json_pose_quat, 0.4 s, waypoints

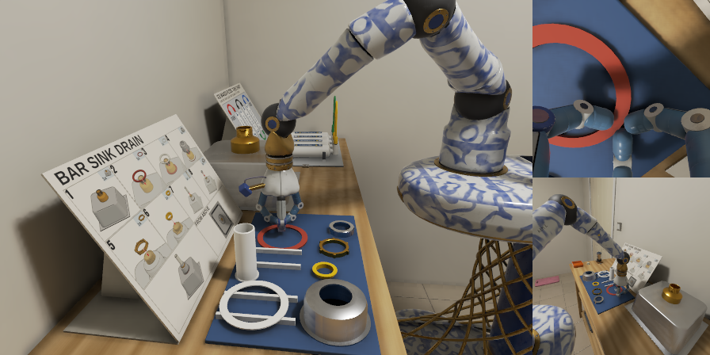R 520 163 810, 0 0 -100, 17 -98 0, 10, tips 0 -16 133, 9 7 132, -9 7 131. Base. Camera 433 873 1202, 15 -92 -35, -99 -15 -4
{"arm": {"position": [0.520, 0.163, 0.810], "rotation": [0.001, 0.996, 0.088, 0.002], "gripper": 0.010, "thumb": [0.000, -0.016, 0.133], "index": [0.009, 0.007, 0.132], "middle": [-0.009, 0.007, 0.131]}, "base": [0.000, 0.000, 0.000]}

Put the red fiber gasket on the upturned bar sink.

{"arm": {"position": [0.520, 0.163, 0.826], "rotation": [-0.001, 0.996, 0.090, 0.004], "gripper": 0.000, "thumb": [0.000, -0.013, 0.131], "index": [0.008, 0.003, 0.130], "middle": [-0.009, 0.004, 0.131]}, "base": [0.000, -0.001, 0.000]}
